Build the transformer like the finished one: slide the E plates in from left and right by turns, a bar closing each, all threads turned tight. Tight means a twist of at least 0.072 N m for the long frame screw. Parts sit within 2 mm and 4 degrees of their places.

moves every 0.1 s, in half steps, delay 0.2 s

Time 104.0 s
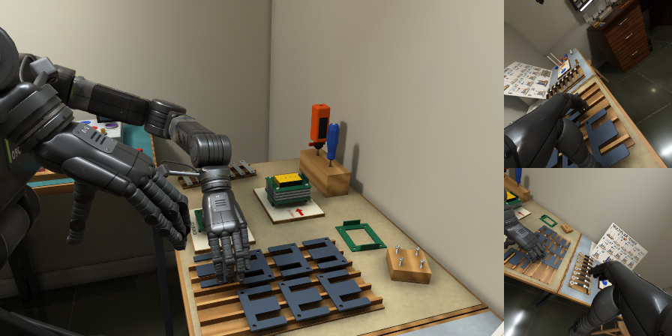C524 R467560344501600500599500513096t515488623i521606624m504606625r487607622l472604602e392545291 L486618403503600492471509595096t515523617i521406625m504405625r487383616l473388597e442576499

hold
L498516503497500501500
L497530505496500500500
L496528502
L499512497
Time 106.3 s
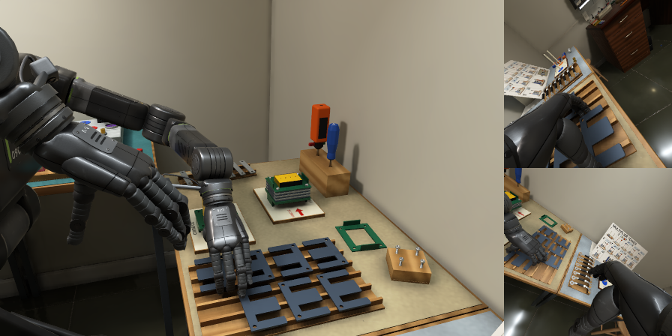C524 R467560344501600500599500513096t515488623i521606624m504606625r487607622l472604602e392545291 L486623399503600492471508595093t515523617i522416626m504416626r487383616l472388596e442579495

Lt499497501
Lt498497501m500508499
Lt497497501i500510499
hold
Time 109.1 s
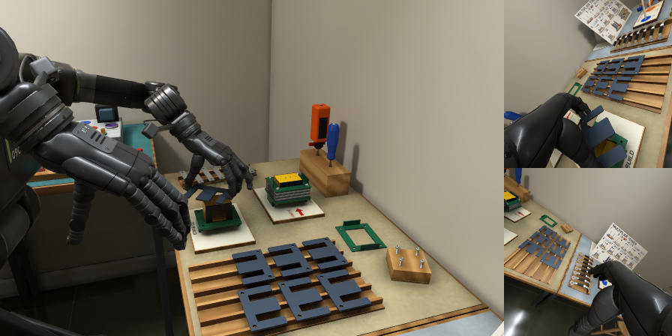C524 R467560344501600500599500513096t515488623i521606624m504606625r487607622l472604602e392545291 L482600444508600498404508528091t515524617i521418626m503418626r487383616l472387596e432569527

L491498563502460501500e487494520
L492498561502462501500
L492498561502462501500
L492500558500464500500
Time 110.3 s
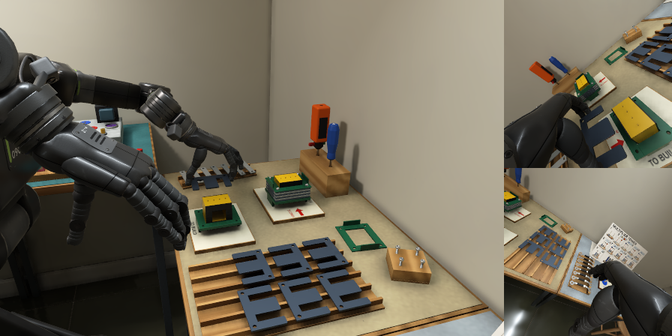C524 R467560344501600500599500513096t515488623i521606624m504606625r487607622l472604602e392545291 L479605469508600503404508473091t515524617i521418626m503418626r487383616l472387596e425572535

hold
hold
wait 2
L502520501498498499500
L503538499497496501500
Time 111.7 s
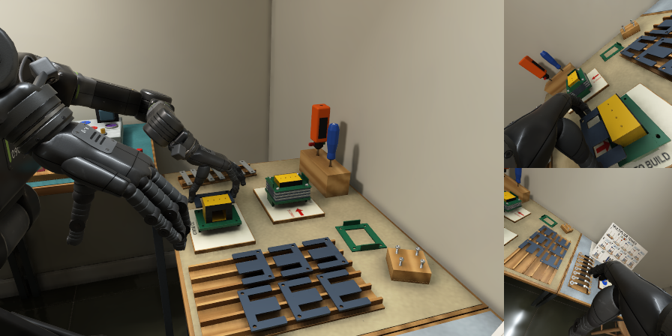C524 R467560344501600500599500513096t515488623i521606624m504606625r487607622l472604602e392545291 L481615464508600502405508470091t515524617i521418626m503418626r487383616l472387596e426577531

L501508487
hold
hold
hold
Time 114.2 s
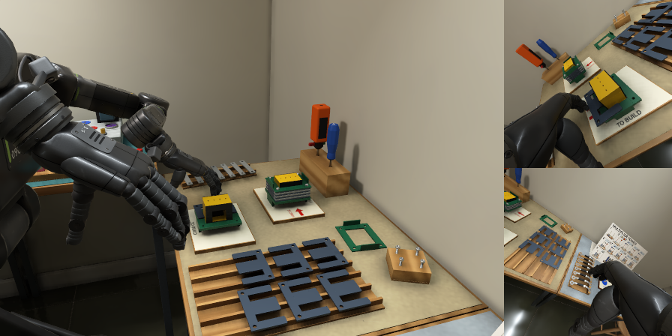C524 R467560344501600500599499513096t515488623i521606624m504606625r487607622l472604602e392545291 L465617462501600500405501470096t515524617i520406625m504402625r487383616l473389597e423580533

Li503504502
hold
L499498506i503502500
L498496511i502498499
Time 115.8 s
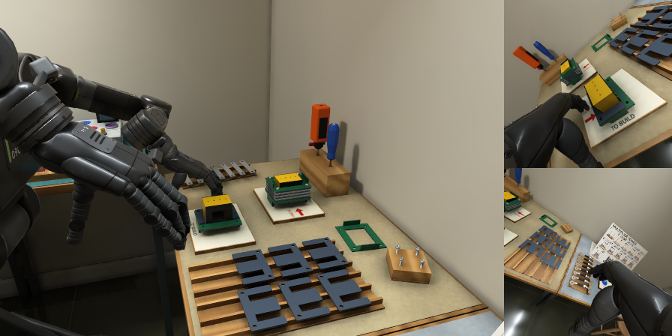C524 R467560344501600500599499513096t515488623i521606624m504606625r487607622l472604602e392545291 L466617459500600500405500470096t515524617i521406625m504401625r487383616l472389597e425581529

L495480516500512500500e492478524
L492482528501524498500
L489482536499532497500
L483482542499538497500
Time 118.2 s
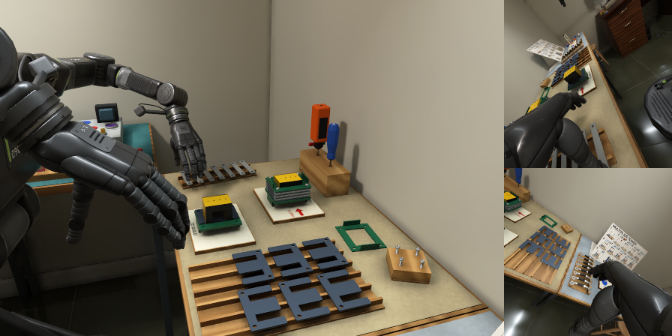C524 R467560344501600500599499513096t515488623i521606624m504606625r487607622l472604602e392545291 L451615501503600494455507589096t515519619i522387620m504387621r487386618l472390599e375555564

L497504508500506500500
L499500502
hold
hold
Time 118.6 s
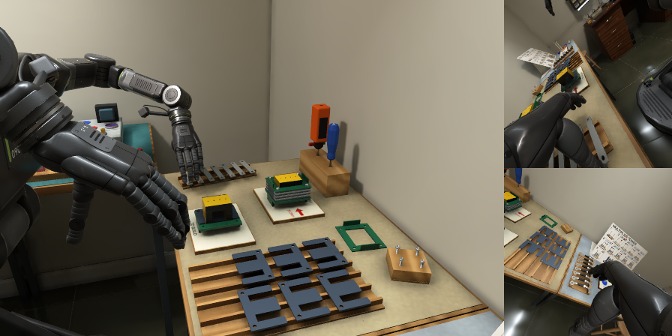C524 R467560344501600500599499513096t515488623i521606624m504606625r487607622l472604602e392545291 L450618505503600493468507594096t515519619i522387620m504387621r487386618l472390599e376556564

hold
hold
L503500499
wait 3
Lm500510504
Lm500513504
Lm500513503
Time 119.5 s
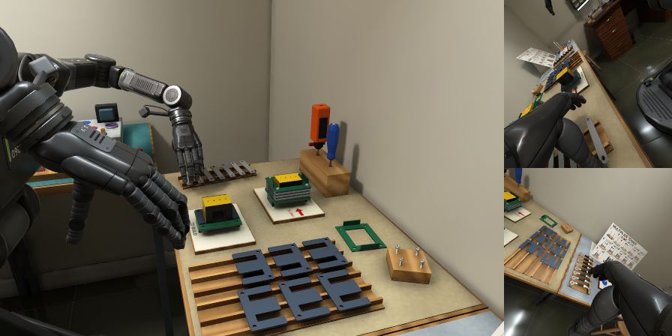C524 R467560344501600500599499513096t515488623i521606624m504606625r487607622l472604602e392545291 L450618505503600493467507594096t515519619i522387620m504387621r487386618l472390599e376556564

hold
hold
hold
hold
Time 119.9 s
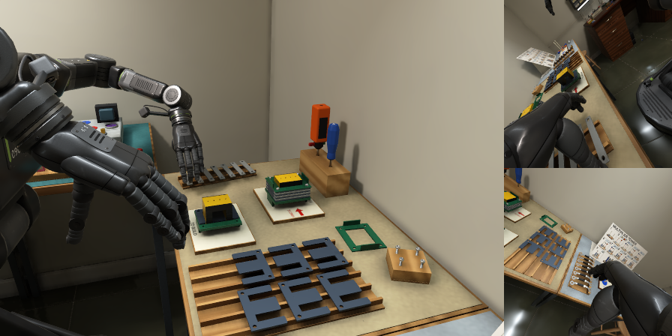C524 R467560344501600500599499513096t515488623i521606624m504606625r487607622l472604602e392545291 L450618505503600493467507594096t515519619i522387620m504401625r487386618l472390598e376556564

hold
hold
L501512498
L501524498500502500500
L501530498
L500524500
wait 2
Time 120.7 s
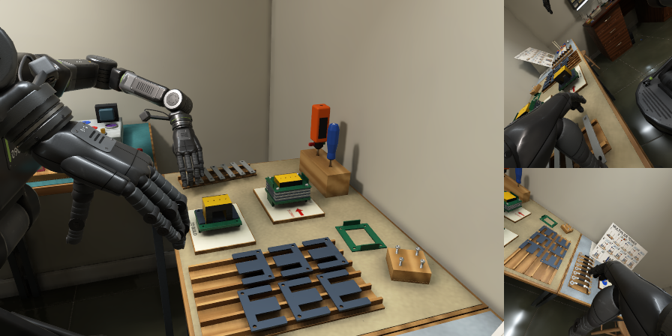C524 R467560344501600500599499513096t515488623i521606624m504606625r487607622l472604602e392545291 L450622504503600493468507595096t515519619i522387620m504401625r487386618l472390598e377558563

hold
Lm500507500
Lm499507500
Lm499507500
Lm500506500
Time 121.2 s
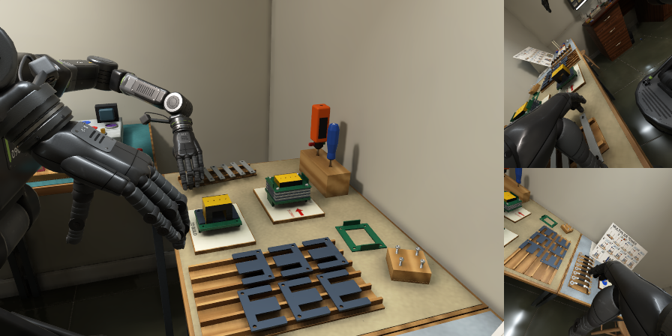C524 R467560344501600500599499513096t515488623i521606624m504606625r487607622l472604602e392545291 L450624504503600493468507595096t515519619i522387620m504403625r487386618l472390598e377558563

Lm500506500
Lm500506500
Lm500506500
Lm500506499
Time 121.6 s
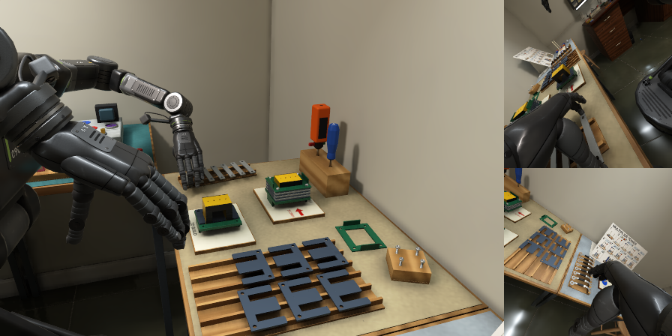C524 R467560344501600500599499513096t515488623i521606624m504606625r487607622l472604602e392545291 L450624504503600493468507595096t515520619i522387620m504411625r487386618l472390598e377558563

hold
Lt499498501
hold
Lm501503500
hold
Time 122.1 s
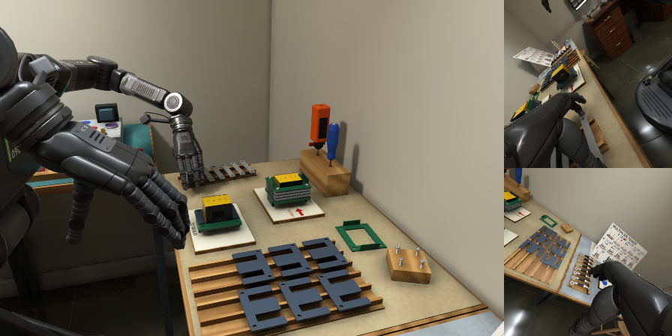C524 R467560344501600500599499513096t515488623i521606624m504606625r487607622l472604602e392545291 L450624504503600493468507595096t515521618i522387620m504414625r487386618l472390598e377558563

L502496501
L502488501
L503476495500496500500e499488502
L508462484500490500500e501484503
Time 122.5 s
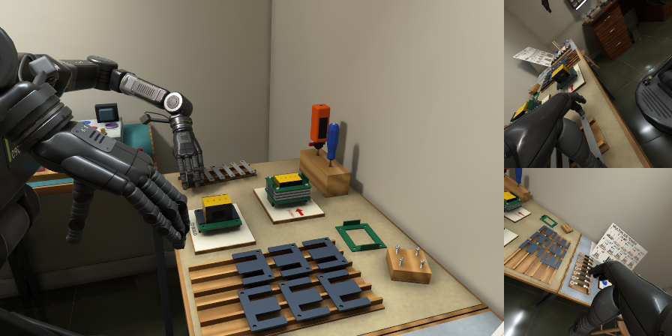C524 R467560344501600500599499513096t515488623i521606624m504606625r487607622l472604602e392545291 L450623505503600493468507595096t515521619i522387620m504413625r487386618l472390598e377558563

L517448468500480500500
L528434451500470500500
L534428439500462500500
L537428433498458499500
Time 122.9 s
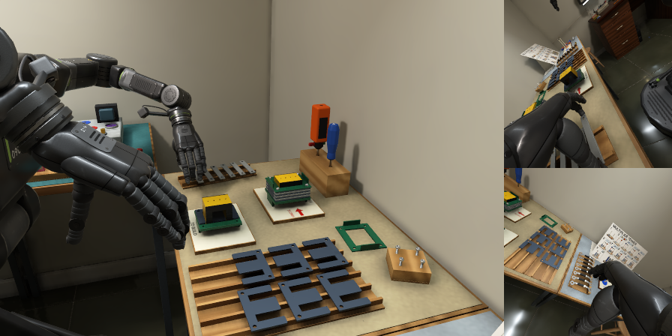C524 R467560344501600499599499513096t515488623i521606624m504606625r487607622l472604602e392545291 L453616501503600494460507591096t515521619i522387620m504413625r487386618l472390598e377556564

L538442432498458499500
L537456433499458502500
L537474433499456502500
L537488433499456502500
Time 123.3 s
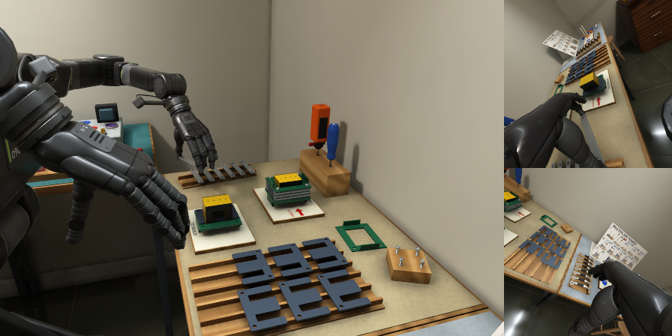C524 R467560344501600500599499513096t515488623i521606624m504606625r487607622l472604602e392545291 L460603488505600495437507577096t515521619i522387620m504413625r487386618l472390598e384555562

L537496433500456500500
L537498433500458500500
L539498435498456499500
L537498433498456499500e590520439
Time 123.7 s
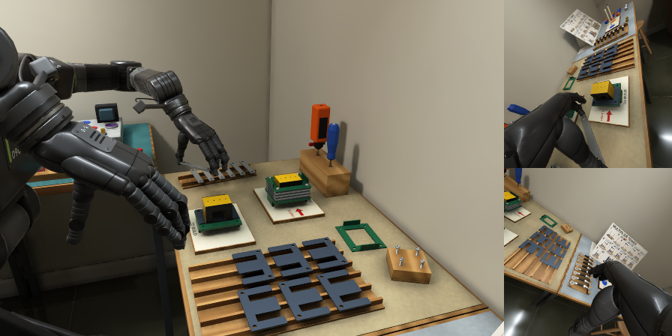C524 R467560344501600499599499513096t515488623i521606624m504606625r487607622l472604602e392545291 L467601475506600497417506555096t515521619i522387620m504413625r487386618l472390598e400559557

L536500435498458499500e590516429
L537500433500458500500
L536506435500458500500
L537508433500458500500
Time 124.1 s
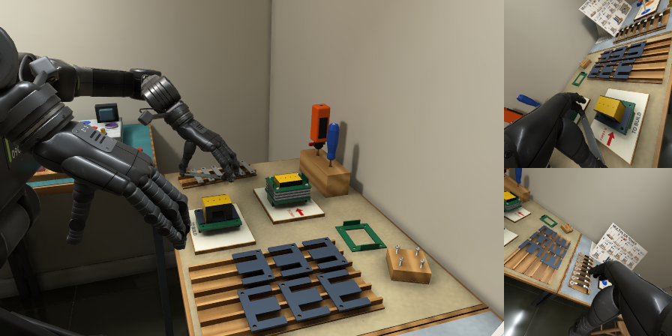C524 R467560344501600499599499513096t515488623i521606624m504606625r487607622l472604602e392545291 L475601461507600498405507529096t515521619i522387620m504413625r487386618l472390598e417563545

L536512435500458500500
L536516435500458500500
L532516442501462498500
L526514450500468500500
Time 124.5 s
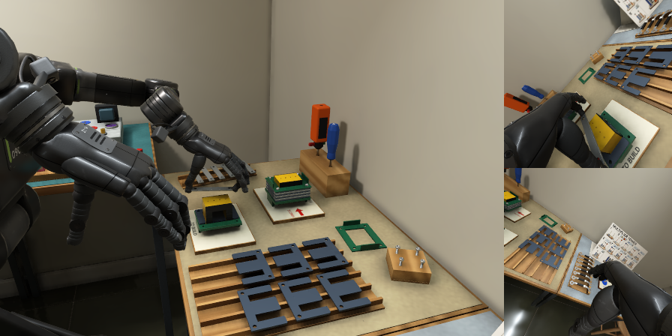C524 R467560344501600500599500513096t515488623i521606624m504606625r487607622l472604602e392545291 L482603448507600500400507501096t515521619i522387620m504413625r487386618l472390598e433567527

L517508468500478500500e523502444
L510504485500488500500e514496471
hold
hold
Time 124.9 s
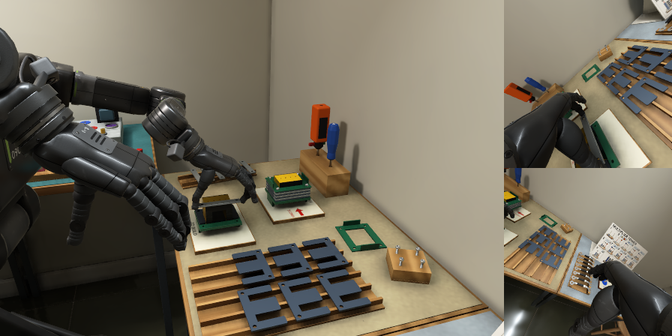C524 R467560344501600500599499513096t515488623i521606624m504606625r487607622l472604602e392545291 L487605439507600502402507481096t515521619i522387620m504413625r487386618l472390598e440570511

hold
hold
hold
hold
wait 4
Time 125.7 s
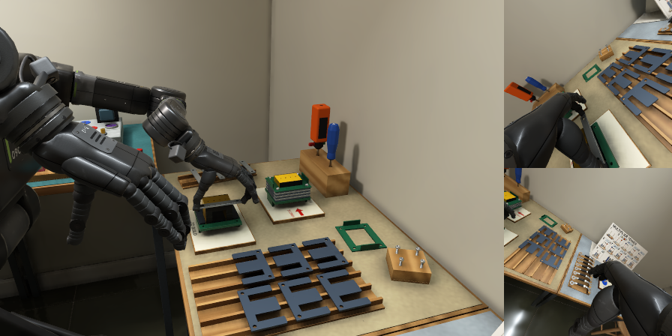C524 R467560344501600500599500513096t515488623i521606624m504606625r487607622l472604602e392545291 L487606439507600502402507480096t515521619i522387620m504413625r487386618l472390598e441569510

L496498502
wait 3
L497526501502500501500
L496552502506500501500
L493566503
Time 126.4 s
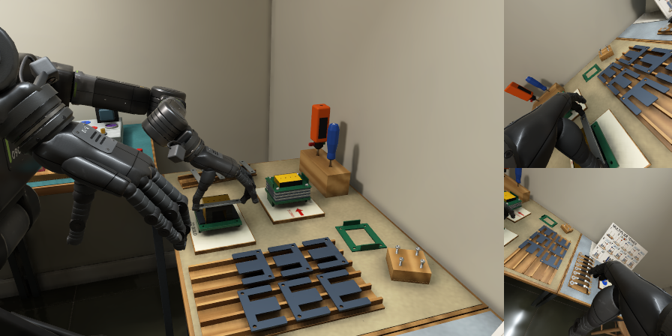C524 R467560344501600500599500513096t515488623i521606624m504606625r487607622l472604602e392545291 L487606439507600502402507480096t515521619i522387620m504413625r487386618l472390598e441570511

L494554506504500500500
L496534507
hold
L498500503
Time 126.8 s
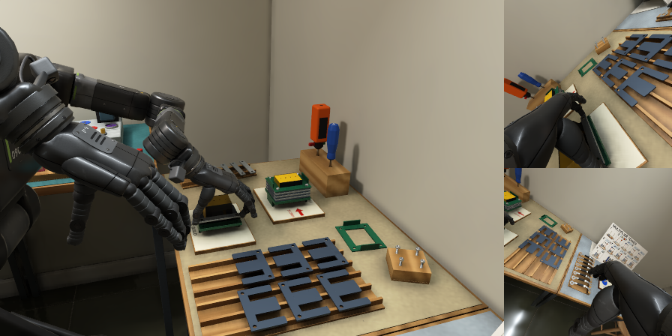C524 R467560344501600500599500513096t515488623i521606624m504606625r487607622l472604602e392545291 L486616439506600505402507481096t515521619i522387620m504413625r487386618l472390598e439575510

hold
hold
hold
Lt500499500m500493500l500499500
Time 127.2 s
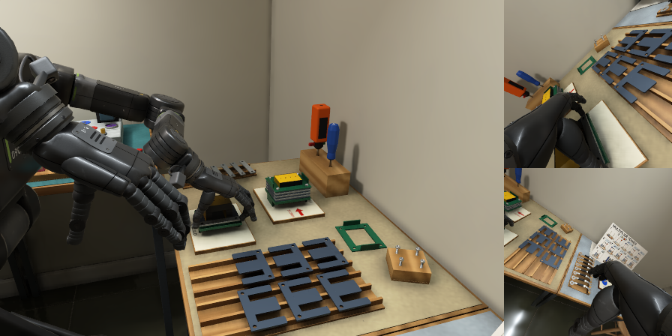C524 R467560344501600500599499513096t515488623i521606624m504606625r487607622l472604602e392545291 L486618440506600506402507481096t515521619i522387620m505413625r487386618l472390598e439576510

Lt500499500
Lt500501500m500493500
Lt500501500m500493500
Lm500494500
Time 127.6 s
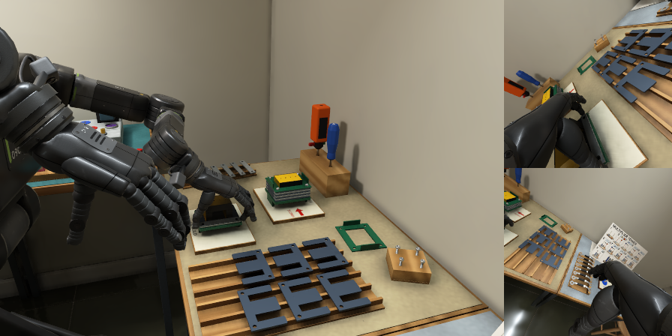C524 R467560344501600500599500513096t515488623i521606624m504606625r487607622l472604602e392545291 L486618440506600506402507481096t515520619i522387620m504408625r487386618l472390598e439576510

Lm500497500
hold
hold
hold
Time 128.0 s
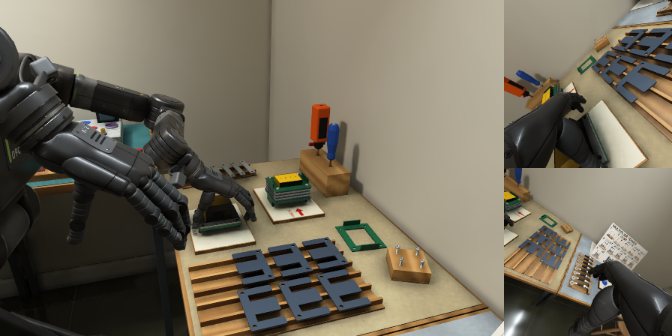C524 R467560344501600500599499513096t515488623i521606624m504606625r487607622l472604602e392545291 L486618440506600505402507481096t515521619i522387620m504401625r487386618l472389598e439576510

Rt500499500i500502500
Rt500493497i500508496m500504498r500502499
Rt500485492i500515491m500513492r500509495l500505497
Rt501480487i500520486m500518488r500513492l499509494
Rt500483486i500519485m500518486r500520486l498516486
Rm500513490l498516484
Rr500509492
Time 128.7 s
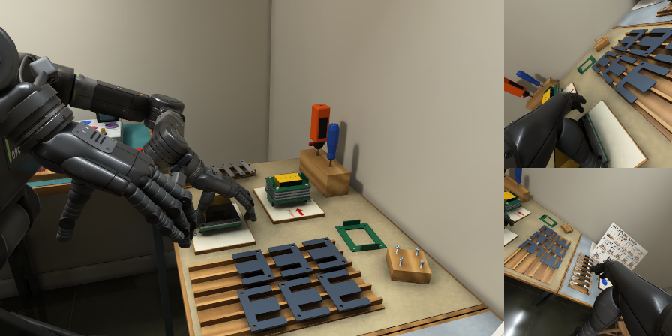C524 R467560344501600500599499513096t515474616i521619618m504618618r487615617l472608600e392545291 L486618440506600505402507481096t515521619i522387620m504401625r487386618l472389598e439576510

Rt500499498r500504496
hold
R503494507500504500500t500505505i500494505m500493505r500493506l501495506 L499496502
R512490515500514500500t500511510i500488510m500488510r500488510 L497488501
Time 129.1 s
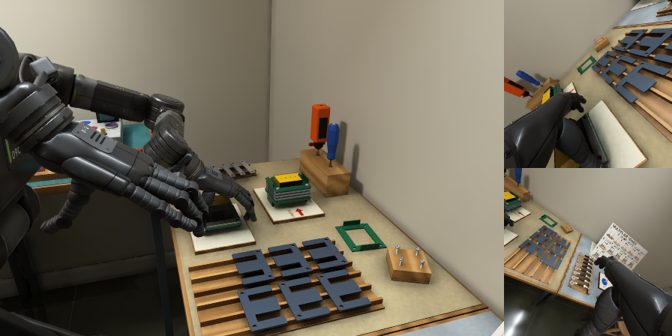C524 R467560344501600500599499513096t515464606i521629607m504631608r487630605l470622587e392545291 L486618440506600505402507481096t515521619i522387620m504401625r487386618l472389598e439576510

R523484524499526497500t500511509i500488510m500488510r500488510l501495505 L494474506500502500500
R532482532499534497500t500509506i500494504m500495504r500494504l500497503 L489458514500506500500e502474520
R536480537499540497500t500504503i500497501m500499500r500497502 L484444533500516500500
R539480539499542497500t500506503i500493503m500496501 L478432550498530499500
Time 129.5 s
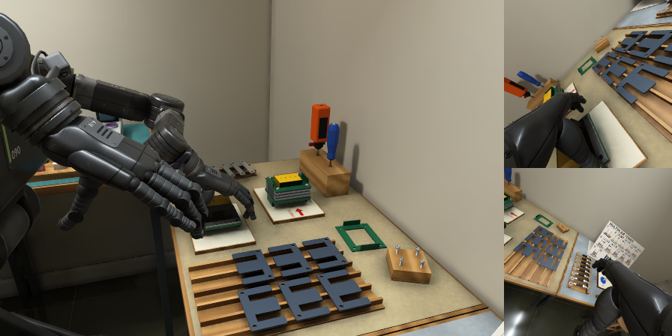C524 R470559346501600500600499504096t515473614i521620616m504620617r487620614l472615594e397543292 L486616440506600506402507481096t515521619i522387620m504401625r487386618l472389598e439575510

R538484538499542497500t500496497i500499501m500497501 L474426564497538501500
R538490538499542497500t500498499m500498502 L471422569497542501500
R536494537498542499500t500503501i500499500m500499500 L469422568500542500500
R539498536497542498500t500516506i500492503m500496501 L468422570500542500500e438448591
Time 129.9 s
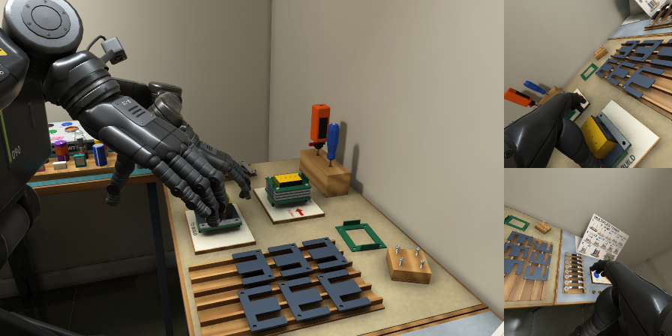C524 R478556353502600499597497477096t515479618i521614619m504616619r487617616l471614595e414538297 L482604448507600504400507498096t515521619i522387620m504401625r487386618l472389598e435568523

R538498538498542496500t500501501i500501500m500501500e570466554 L470422571500542500500
R538498538498542496500t500495498m500502500e560454554 L470422571497540501500
R538496538499542497500t500492497e554448557 L470426566497540501500
R536500537499542497500e549446561 L473432561498536499500
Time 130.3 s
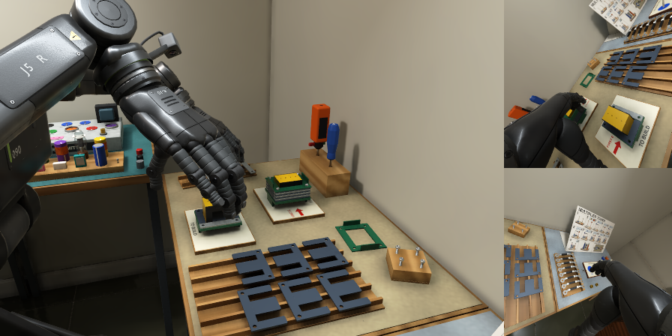C524 R485555359503600497587496450096t515486620i521611620m504614619r487617616l471614595e429534306 L476589462508600502404507526096t515521619i522387620m504401625r487386618l472389598e423558541

R537520535499540497500e544454561 L480450544500526500500
R536546532498538496500e541466559 L489472521500514500500
R532578527498534499500e537478554 L496492507
R524602522498528499500e533486549
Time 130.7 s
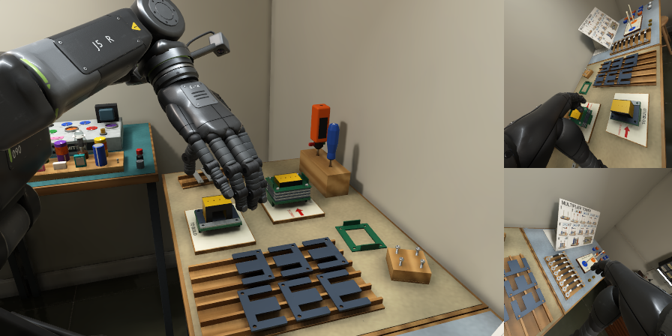C524 R493556367504600496569494428096t515478618i521616618m504617619r487617616l471614595e439523318 L472576473508600499413508548096t515521619i522387620m504401625r487386618l472389598e410552552

R517612518500522500500e527488543
R515616514499520497500e533510542
R515614514499518497500e537530539 L497498498
R517618515498518499500
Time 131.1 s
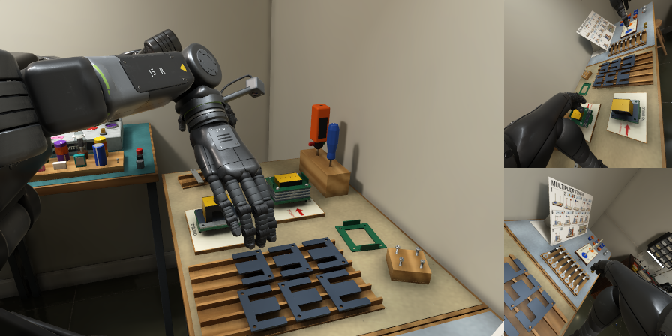C524 R499575371503600493553493416096t515478617i521616618m504617619r487617616l471614595e445520328 L471576474508600499414507550096t515521619i522387620m504401625r487386618l472389598e409551553

R515618517500518500500
R515618517500518500500
R515606514501518498500e530558542
R511590512499514497500
